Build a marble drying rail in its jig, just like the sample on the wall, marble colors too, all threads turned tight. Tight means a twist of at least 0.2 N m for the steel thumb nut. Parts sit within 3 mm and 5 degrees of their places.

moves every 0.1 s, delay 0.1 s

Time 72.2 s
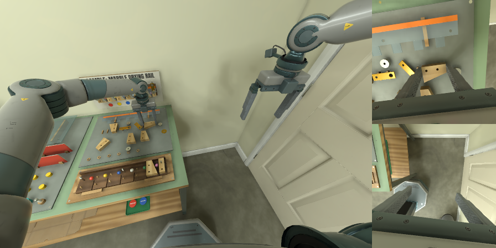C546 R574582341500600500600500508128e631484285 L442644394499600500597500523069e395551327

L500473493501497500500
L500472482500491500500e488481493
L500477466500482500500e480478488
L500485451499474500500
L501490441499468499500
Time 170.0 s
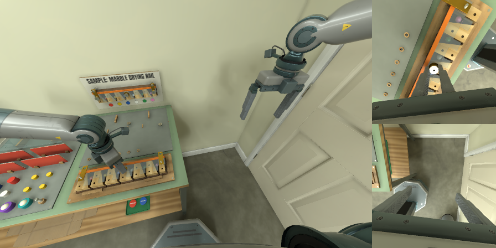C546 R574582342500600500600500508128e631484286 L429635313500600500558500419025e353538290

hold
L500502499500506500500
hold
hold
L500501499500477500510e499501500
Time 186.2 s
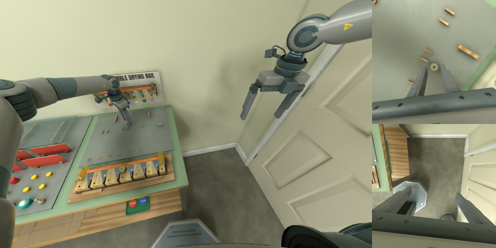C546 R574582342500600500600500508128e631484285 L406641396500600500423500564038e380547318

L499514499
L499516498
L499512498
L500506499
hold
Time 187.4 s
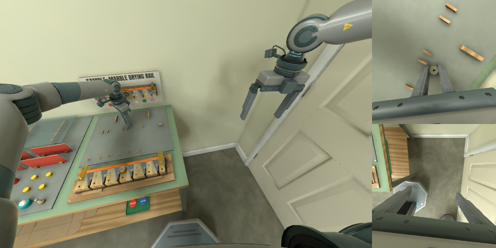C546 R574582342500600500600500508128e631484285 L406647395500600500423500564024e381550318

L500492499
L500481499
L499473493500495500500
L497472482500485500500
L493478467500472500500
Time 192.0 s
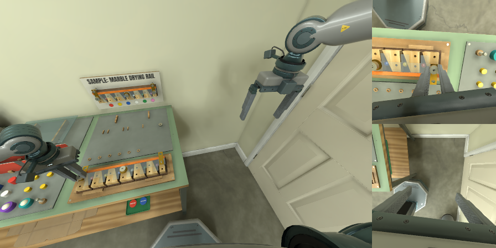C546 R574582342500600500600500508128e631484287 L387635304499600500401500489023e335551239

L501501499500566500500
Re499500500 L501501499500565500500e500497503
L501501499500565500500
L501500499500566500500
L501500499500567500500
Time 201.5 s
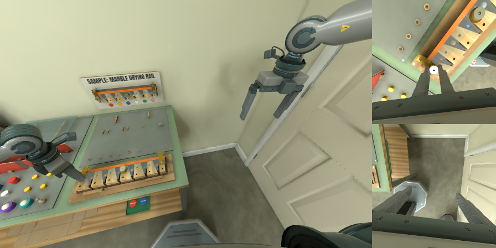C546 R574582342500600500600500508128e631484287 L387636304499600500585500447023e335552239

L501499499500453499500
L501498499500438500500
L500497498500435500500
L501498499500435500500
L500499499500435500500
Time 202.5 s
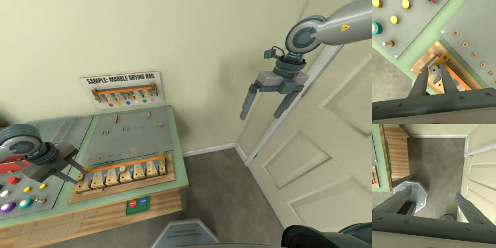C546 R574582342500600500600500508128e631484286 L387635303500600500511500599033e335553238

L501499499500435500500
L501499500500435501500
L501499499500435500500
L500499499500435500500
L500499499501434500500
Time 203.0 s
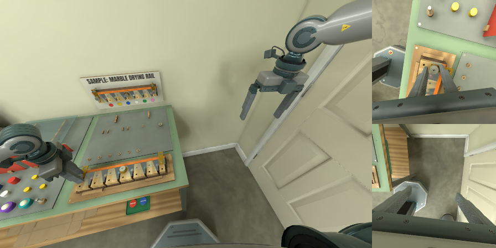C546 R574582342500600500600500508128e631484286 L387635303500600500420500560033e335552238

L500499499500434501500
L501499499500435501500
L501499499500435500500
L501499499500435500500
L500499499500435500500
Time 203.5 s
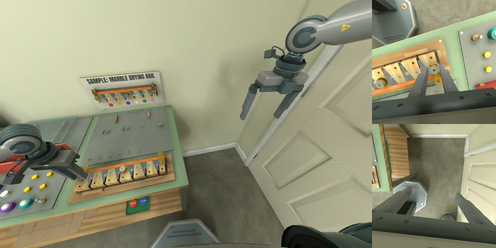C546 R574582342500600500600500508128e631484286 L387635303500600500408500462033e335553238

L500499499500435500500e500497503
L500500499500435501500
L501499499500435501500
L501500499500435500500
L501499499500435500500
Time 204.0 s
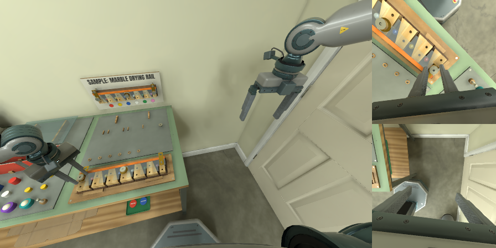C546 R574583342500600500600500508128e631484287 L387637303500600499486499401033e335553238

L500499499500435500500
L501499499500438501500
L501499499500458500500
L501499499500480500500
L500499499500494500500
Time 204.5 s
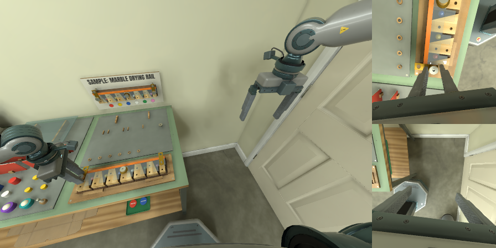C546 R574583342500600500600500508128e631484287 L387636303500600499552499414033e335554238

hold
hold
L501499499500524500467
L501499499500547500500
L501500499500562500500
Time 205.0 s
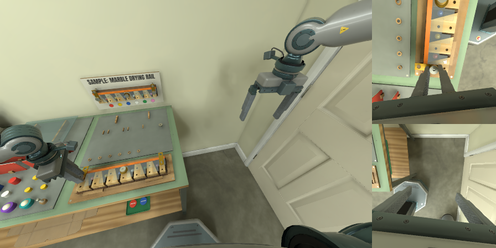C546 R574583342500600500600500508128e631484287 L387636303500600499529499404025e335554238

L501500499500564500500
L501501499500565500500
L501501499500565500500
L501501499500565500500
L501501499500565500500
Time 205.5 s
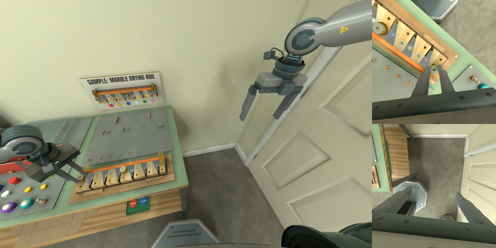C546 R574583342500600500600500508128e631484287 L387637303499600500426499433025e335554239

L501501499500566499500
L501501499500566499500
L501501499500565500500
Re500500501 L500501499500565500500e500497501
L500501499500565500500
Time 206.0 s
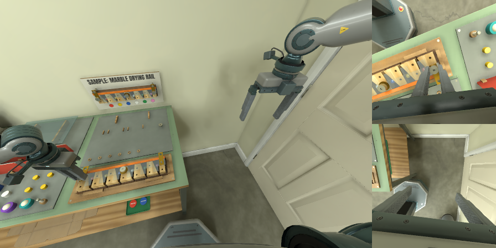C546 R574583342500600500600500508128e631484287 L387637304499600500402499521025e335554238

L500501499500565500500
L500501499500565500500
L500501499500565500500
L500501499500565500500
L500501499500565500500
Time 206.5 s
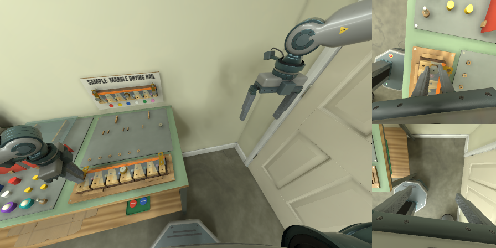C546 R574583342500600500600500508128e631484287 L387637303500600501478499597025e335554238

L500501499500565500500
L500501499500566500500
L500501499500566500500
L500501500500565500500
L500501500500565500500
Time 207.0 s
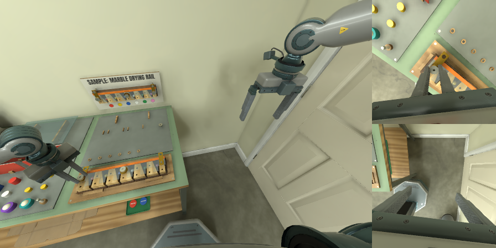C546 R574583342500600500600500508128e631484287 L387637303500600500565500576025e335554238

L500501500500565500500e500498505
L500501500500565500500
L500501500500565500500
L501501500500565500500
L501501500501562500500
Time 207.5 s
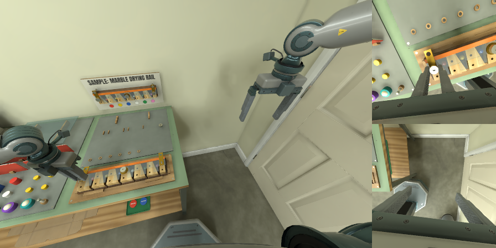C546 R574584342500600500600500508128e631485287 L387638303500600499598499483025e335554239

L501501500501543500500
hold
hold
hold
hold
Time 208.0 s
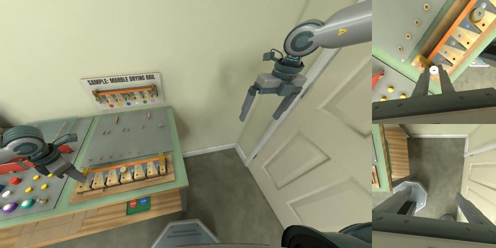C546 R574584342500600500600500508128e631485287 L387638303500600499585500447025e335554239

L501500499500477500510
L501499499500454500508
L500498499500438500500
L500498499501435501500
L500499499500434501500
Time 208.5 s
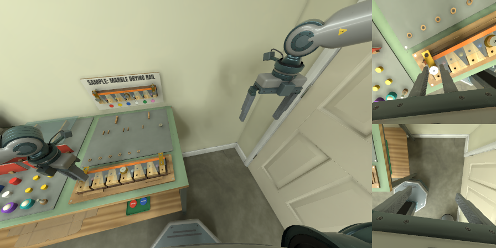C546 R574584342500600500600500508128e631484287 L387637303500600500599500511033e335555238

L501499499500435500500
L501499500500435500500
L501499499500435500500
L500499499500434500500
L500499499501434500500
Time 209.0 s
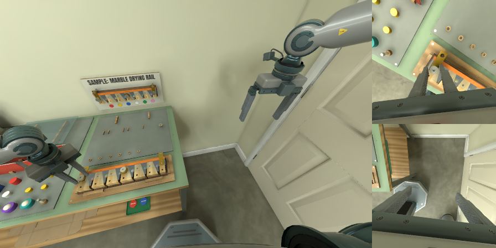C546 R574584342500600500600500508128e631484287 L387637303500600499531500595033e335555238

L501499499501435500500
L501499499500435500500
L501499499500435500500
L500499499500435500500e500498503
L501499499500435500500
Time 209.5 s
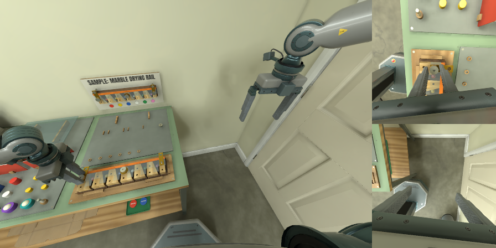C546 R574584342500600500600500508128e631485287 L387638303500600500434500575033e335556238

L501499500500435500500
L501500499500434500500
L500499499500434500500
L500499499500435501500
L500499499500435501500
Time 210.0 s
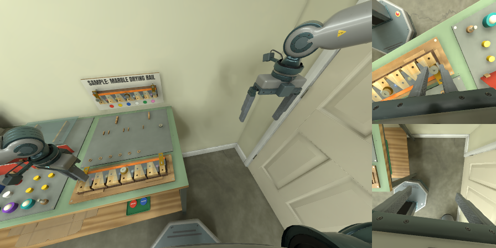C546 R574584342500600500600500508128e631485287 L387638303500600500402500481033e335556238

L501499499500435500500
L501499499501435500500
L501499499500435500500
L501499499500435501500
L500499499500434500500
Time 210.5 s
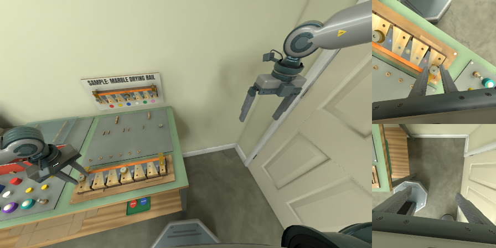C546 R574584342500600500600500508128e631485287 L387638303500600500466500406033e335556238

Re499500501 L501499499500434500500e500498503
L500499499500435500500
L501499500500439500500
L501499499500458500500
L501499499500479500500
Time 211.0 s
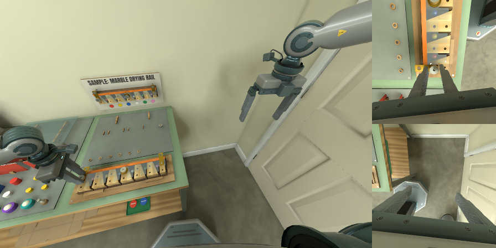C546 R574584342500600500600500508128e631484287 L387638303500600500548500412033e335555238

hold
hold
hold
L501499499500524500467
L501500499500547500500
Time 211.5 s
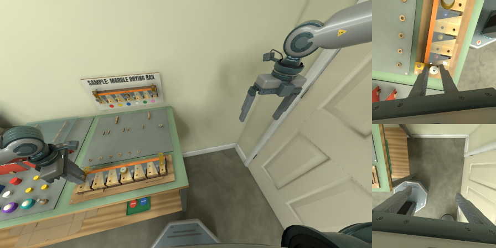C546 R574584342500600500600500508128e631484287 L387638303500600500538500408025e335555238

L501500499500561500500
L501501499500564500500
L501501498500565500500
L501502498500566500500
L501502498500566500500
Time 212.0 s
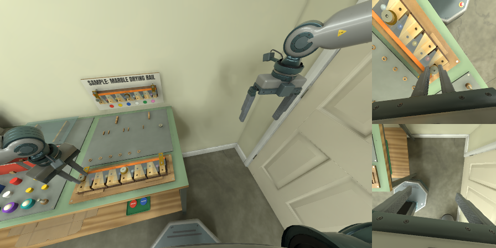C546 R574584342500600500600500508128e631485287 L387638303500600500441500419025e335556238

L500502498500565500500
L500502498500565500500
L500502498500565500500
L500502499500566500500
Re499500500 L500502499500566500500e500497502
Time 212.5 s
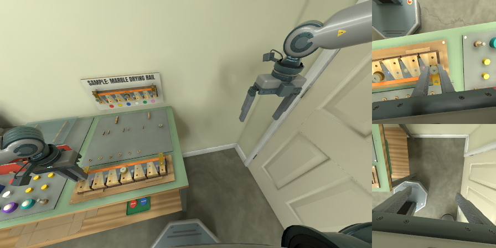C546 R574584342500600500600500508128e631484287 L387638303500600500400500509025e335556238

L500502499500565500500
L500502499500567500500
L500502499500569500500
L500502499500566500500
L500502499500566500500
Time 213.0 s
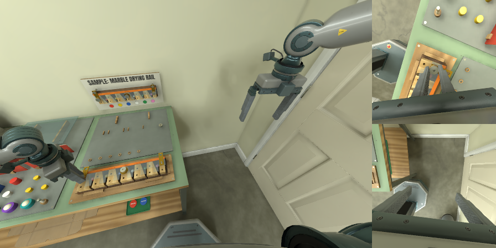C546 R574584342500600500600500508128e631484287 L387638303500600500449500586025e335555238

L500502499500565500500
L500502499500565500500
L500502499500565500500
L501502499500566500500
L501502499500566500500
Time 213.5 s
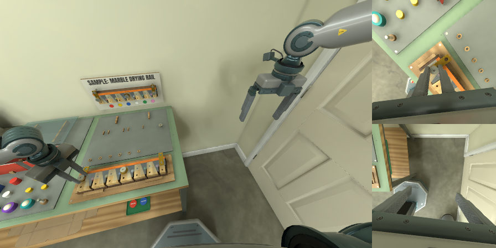C546 R574584342500600500600500508128e631484287 L387638304500600500548500588025e335555238

L501502499500565500500
L501502499500565500500
L501502499500565500500
L501502499500565500500e500499505
L501502499500565500500
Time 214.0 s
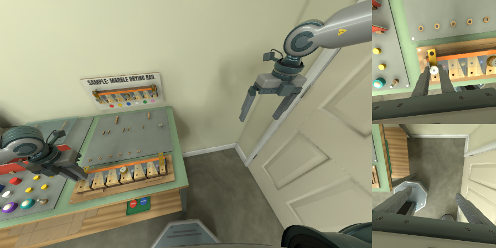C546 R574584342500600500600500508128e631484287 L387638304500600500600500503025e335555238

L501502499500562500500
L501502499500543500500
L501502499500521500500
hold
hold
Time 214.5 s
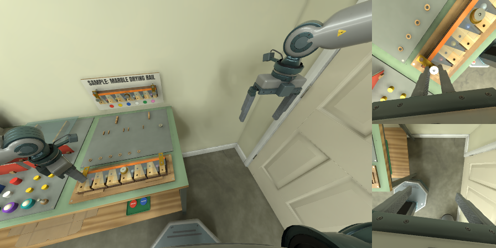C546 R574584342500600500600500508128e631484287 L387638304500600500585500447025e335555239

hold
L501501499500476500510
L501499499500453500508
L500498499500438500500
L500497498500435500500
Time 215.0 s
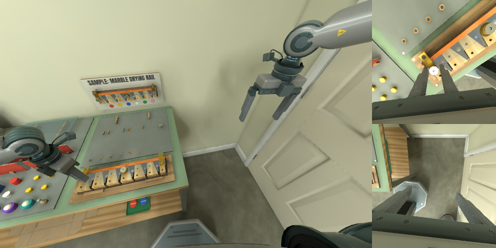C546 R574584342500600500600500508128e631484287 L387638303500600500600500490033e335555238

L500499498500434500500
L501499499500434500500
L501499500500434500500
L501499499500435500500
L500499499500435500500
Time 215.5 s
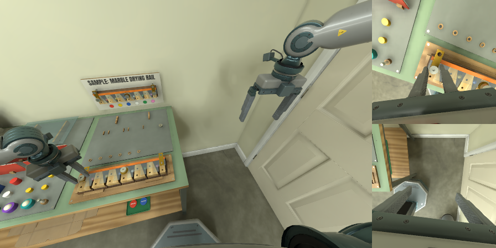C546 R574584342500600500600500508128e631484287 L387638303500600500550500587033e335556238

L500499499500434500500
Re499500501 L501499499500434500500e500497503
L501500499500434500500
L501499500500433500500
L501499499500432500500
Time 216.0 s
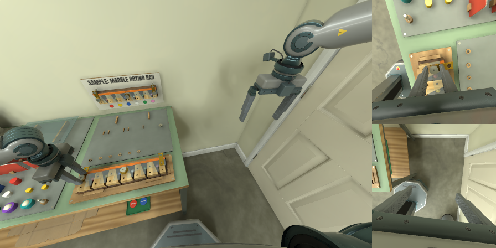C546 R574584342500600500600500508128e631484287 L387638303500600500459500591033e335555238

L501499499500434500500
L500499499500435500500
L500499499500435501500
L500499499500434501500
L501499499500434500500
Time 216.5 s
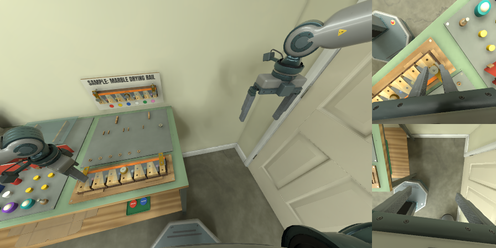C546 R574584342500600500600500508128e631484287 L387638303500600500400500500033e335555238

L501499499500434500500
L501499499500434500500
L500499499500435501500
L500499499500435501500
L501499499500438500500
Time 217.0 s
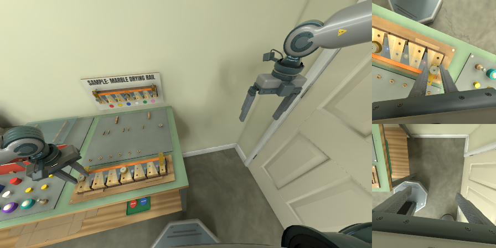C546 R574584342500600500600500508128e631484287 L387638303500600499450499414033e335556238

L501499499501457500500
hold
hold
L501499499500499500500
hold
